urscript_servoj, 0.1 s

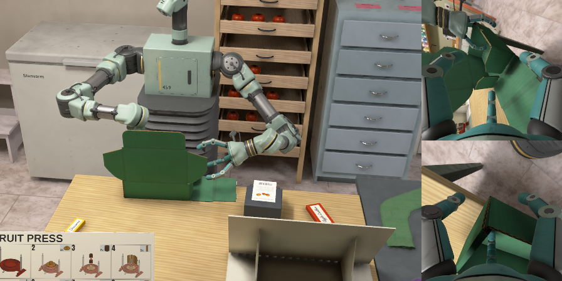R joints 83 26 -84 102 -139 119 125, 492 -97 816, 5 -5 -100, 0 100 -5, 104, tips 0 -60 147, 51 30 147, -52 30 146. L joints 31 42 -15 103 -100 91 152, 479 164 880, 12 -92 -37, -79 14 -60, 109, tips 0 62 146, 54 -31 146, -54 -31 146. Torso joints 247. Base. Camera 2087 317 1938, -85 -7 -51, -10 100 2
servoj([1.4543, 0.4469, -1.4675, 1.7768, -2.4268, 2.0706, 2.1803]) # right
rq_move(69) # right
set_thumb([0.000, -0.060, 0.147]) # right
set_index([0.051, 0.030, 0.147]) # right
set_middle([-0.052, 0.030, 0.146]) # right
servoj([0.5383, 0.7350, -0.2574, 1.8034, -1.7448, 1.5953, 2.6454]) # left
rq_move(59) # left
set_thumb([0.000, 0.062, 0.146]) # left
set_index([0.054, -0.031, 0.146]) # left
set_middle([-0.054, -0.031, 0.146]) # left
set_torso([0.247])
set_base([0.000, 0.000, 0.0000])

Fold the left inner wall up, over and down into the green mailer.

servoj([1.4472, 0.4245, -1.5016, 1.7226, -2.4030, 2.0888, 2.1414]) # right
rq_move(95) # right
set_index([0.052, 0.030, 0.147]) # right
set_middle([-0.038, 0.023, 0.148]) # right
servoj([0.2678, 0.7743, -0.0584, 1.9703, -1.6848, 1.4958, 2.4753]) # left
rq_move(68) # left
set_thumb([0.000, 0.067, 0.146]) # left
set_index([0.052, -0.030, 0.146]) # left
set_middle([-0.052, -0.030, 0.146]) # left
set_base([0.000, 0.000, -0.0003])
